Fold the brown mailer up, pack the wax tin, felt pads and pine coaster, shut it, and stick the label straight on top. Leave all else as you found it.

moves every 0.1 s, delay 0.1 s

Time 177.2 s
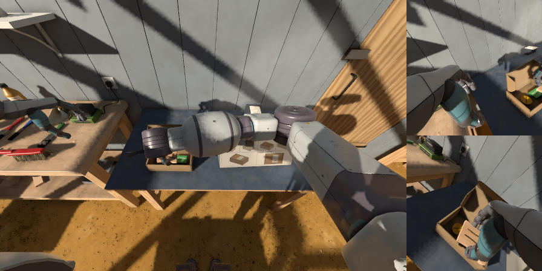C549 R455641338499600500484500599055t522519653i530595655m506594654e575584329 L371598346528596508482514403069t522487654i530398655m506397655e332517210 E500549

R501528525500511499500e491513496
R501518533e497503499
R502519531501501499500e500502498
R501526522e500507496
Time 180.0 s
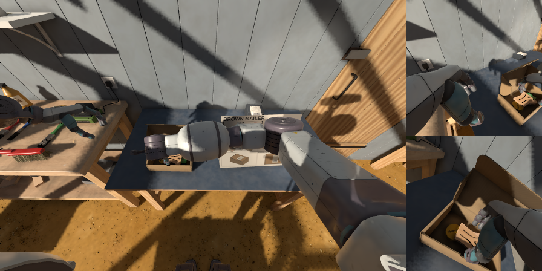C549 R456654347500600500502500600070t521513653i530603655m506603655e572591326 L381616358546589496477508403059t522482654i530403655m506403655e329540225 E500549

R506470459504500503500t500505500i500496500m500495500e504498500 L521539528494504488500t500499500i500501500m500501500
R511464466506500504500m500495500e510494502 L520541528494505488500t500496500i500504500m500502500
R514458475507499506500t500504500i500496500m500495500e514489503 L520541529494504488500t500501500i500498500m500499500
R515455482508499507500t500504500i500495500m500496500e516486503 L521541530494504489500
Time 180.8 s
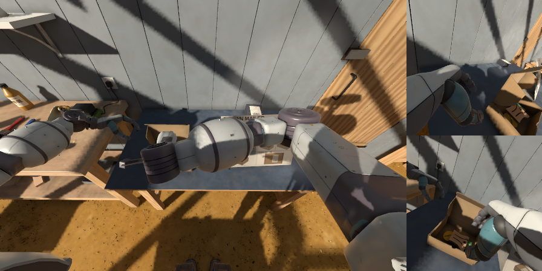C549 R463621330485597519502481598054t521520653i530595655m506595655e580583329 L401648382571565472462501407056t522480653i530404655m506403655e346587263 E500549

R499474538501500501500e511479504 L539525524495513494500
R497477547m500502500e509478504 L544522522496515495500
R496478550m500501500e507480504 L546517520497515496500
R495480550e504483504 L546515516497515497500
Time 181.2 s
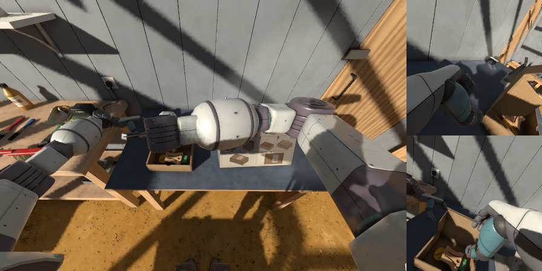C549 R463610347484596521502480598052t521522653i530594655m506594654e584575330 L419659391569555453444500417056t522480653i530404655m506404655e367600286 E500549

R493484551e501486504 L543512512498512498500
R491490551e497489503 L541511507498509498500
R488499551e493495503 L537510500499506499500
R486506547e490500503 L535507497500503500500
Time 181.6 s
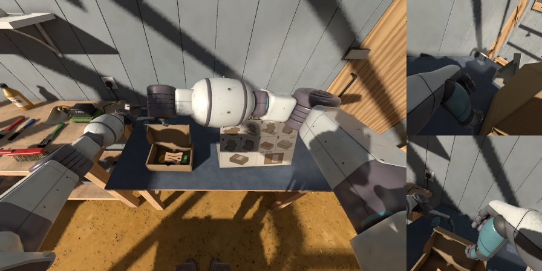C549 R459604369484597520502480598053t521522653i530594655m506595655e584568332 L437664394563550441431500427056t522480653i530404655m506404655e388602303 E500549

R490508529 L531507494
R496503510 L529504493
L525502491
L522502489e494505491
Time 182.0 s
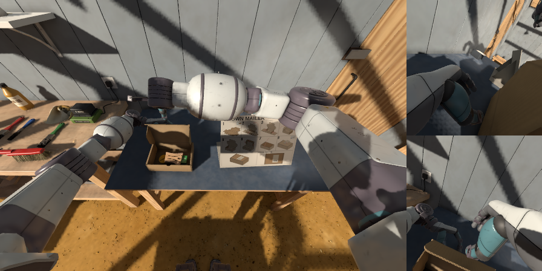C549 R456606380484597520502480598053t521522653i530594655m506595655e581568333 L451666391562550439430500429056t522480653i530404655m506404655e390606302 E500549

L519502489e493504491
L515502491e493504492
L509503494
hold
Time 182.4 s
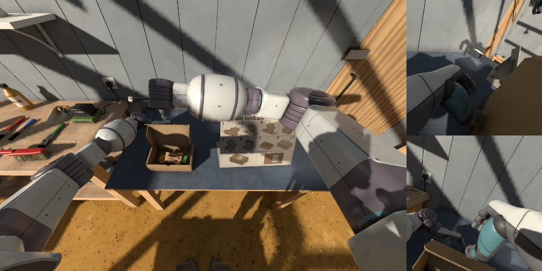C549 R456607380483596521502479598053t521522653i530594655m506595655e581568333 L458667387562550439430499428056t522480653i530404655m506404655e387608299 E500549

hold
hold
R500508492
R500514483501500500500
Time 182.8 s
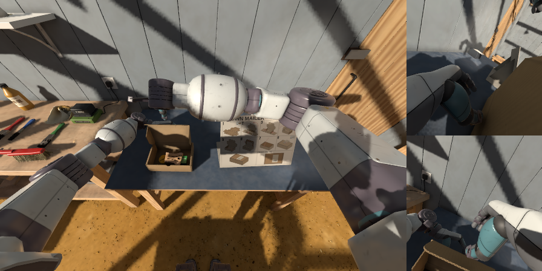C549 R456606380483596521502479598053t521522653i530594655m506595655e581568333 L459667387562550440430500428056t522480653i530404655m506404655e387609298 E500549

R500515478502500500500
R500510476503500500500e501507498
R500510475504500500500e500506499
R499512475505500500500e499508498
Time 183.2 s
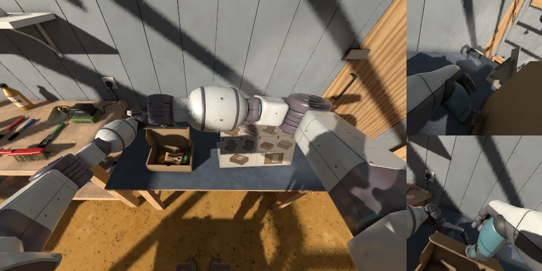C549 R456612370483595524502476597052t522522653i530594655m506595655e581572332 L459667387562550440430500428056t522480653i530404655m506404655e387609298 E500549

R499514477505500499500
R499514478505500499500
R500518478505500500500t499498500
R500520479505500500500
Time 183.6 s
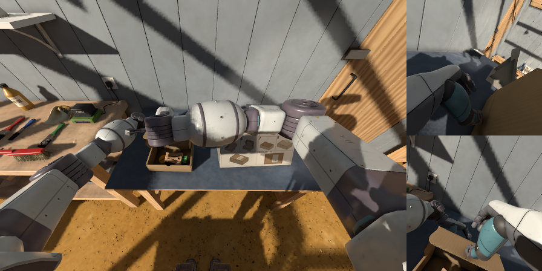C549 R456618360483593532502468595051t522523653i530594655m506595655e580576331 L459667387562550440430500428056t522480653i530404655m506404655e387609298 E500549

R499521481506500499500t499497500e494512498
R499523483507500499500e493511498
R499525486509500499500t499497500e493514497
R500526488510500499500e493516496
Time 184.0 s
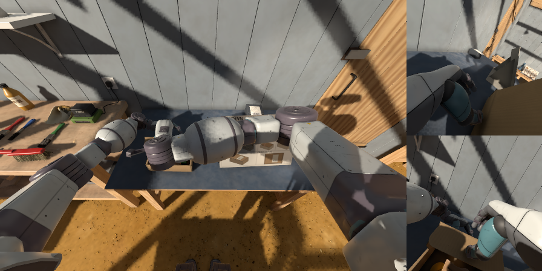C549 R456626353483590541502459591052t521522653i530594655m506595655e578582330 L459667387562550440430500428056t522480653i530404655m506404655e387609298 E500549

R500528491510500499500e493516495
R500528493511500500500e492516495
R500526494510500500500e492514495 Lt500501500
R500525495507500500500e493514496
